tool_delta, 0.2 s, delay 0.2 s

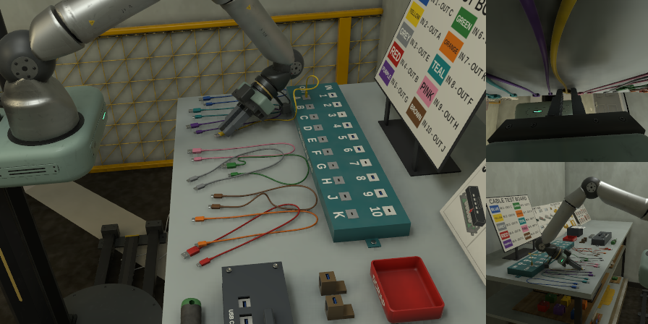R -76 641 1115, -72 57 -40, 48 0 -88, 15. Camera 656, -3 55 83, 100 5 0

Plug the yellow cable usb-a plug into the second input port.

R479509500498501498492
